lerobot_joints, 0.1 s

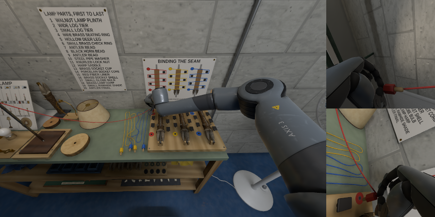R joints 95 33 -106 85 44 -37 52, 696 63 831, 38 -20 -90, 65 75 10, 0, tips 17 37 108, 24 51 109, 6 44 69, -13 41 62. L joints 61 110 13 68 60 -56 -41, 299 725 1565, 48 87 -12, -64 25 -73, 0, tips 18 -38 107, 24 -52 109, 6 -44 69, -13 -41 61. Torso joints 521. Base. Head 0 40. Camera 135 0 1285, 77 0 -64, 0 -100 0
{"right_j1.pos": 95.4, "right_j2.pos": 32.9, "right_j3.pos": -105.6, "right_j4.pos": 85.4, "right_j5.pos": 44.2, "right_j6.pos": -36.6, "right_j7.pos": 51.6, "right_grip.pos": 0, "right_thumb_x.pos": 17.3, "right_thumb_y.pos": 37.5, "right_thumb_z.pos": 107.6, "right_index_x.pos": 24.3, "right_index_y.pos": 51.5, "right_index_z.pos": 109.2, "right_middle_x.pos": 5.6, "right_middle_y.pos": 43.8, "right_middle_z.pos": 69.1, "right_ring_x.pos": -13.3, "right_ring_y.pos": 41.0, "right_ring_z.pos": 61.6, "left_j1.pos": 61.3, "left_j2.pos": 109.5, "left_j3.pos": 12.6, "left_j4.pos": 68.3, "left_j5.pos": 60.0, "left_j6.pos": -56.0, "left_j7.pos": -40.7, "left_grip.pos": 0, "left_thumb_x.pos": 17.8, "left_thumb_y.pos": -38.0, "left_thumb_z.pos": 107.0, "left_index_x.pos": 24.4, "left_index_y.pos": -51.9, "left_index_z.pos": 108.5, "left_middle_x.pos": 5.6, "left_middle_y.pos": -44.1, "left_middle_z.pos": 68.8, "left_ring_x.pos": -13.3, "left_ring_y.pos": -40.9, "left_ring_z.pos": 60.9, "t1.pos": 520.6, "forward.pos": 0.0, "left.pos": 0.0, "turn_left.pos": 0.0, "pan.pos": -0.1, "tilt.pos": 39.9}

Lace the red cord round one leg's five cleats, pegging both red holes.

{"right_j1.pos": 95.4, "right_j2.pos": 32.9, "right_j3.pos": -105.6, "right_j4.pos": 85.4, "right_j5.pos": 44.2, "right_j6.pos": -36.6, "right_j7.pos": 51.6, "right_grip.pos": 0, "right_thumb_x.pos": 18.0, "right_thumb_y.pos": 39.1, "right_thumb_z.pos": 106.8, "right_index_x.pos": 24.3, "right_index_y.pos": 49.2, "right_index_z.pos": 107.5, "right_middle_x.pos": 5.6, "right_middle_y.pos": 43.8, "right_middle_z.pos": 69.2, "right_ring_x.pos": -13.1, "right_ring_y.pos": 40.6, "right_ring_z.pos": 61.8, "left_j1.pos": 61.3, "left_j2.pos": 109.5, "left_j3.pos": 12.6, "left_j4.pos": 68.3, "left_j5.pos": 60.0, "left_j6.pos": -56.0, "left_j7.pos": -40.7, "left_grip.pos": 0, "left_thumb_x.pos": 18.1, "left_thumb_y.pos": -39.2, "left_thumb_z.pos": 106.8, "left_index_x.pos": 24.5, "left_index_y.pos": -50.4, "left_index_z.pos": 107.7, "left_middle_x.pos": 5.6, "left_middle_y.pos": -44.1, "left_middle_z.pos": 68.1, "left_ring_x.pos": -13.4, "left_ring_y.pos": -40.9, "left_ring_z.pos": 61.0, "t1.pos": 520.6, "forward.pos": 0.0, "left.pos": 0.0, "turn_left.pos": 0.0, "pan.pos": -0.1, "tilt.pos": 39.9}
